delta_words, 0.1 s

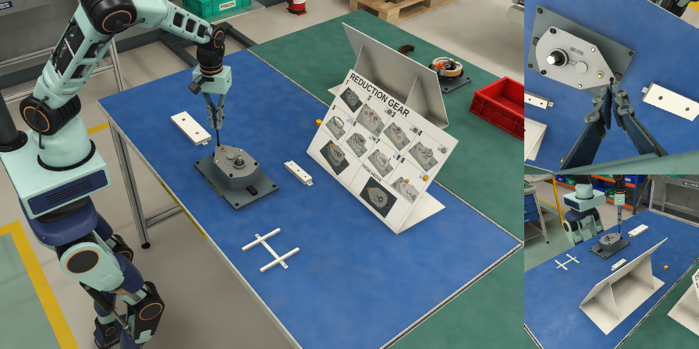R -145 896 1225, 0 100 1, -96 0 27, 4. Base. Camera 1057, -1 67 74, 100 1 0

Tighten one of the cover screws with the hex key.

R up 1 ccw 3 close 4 B500500500
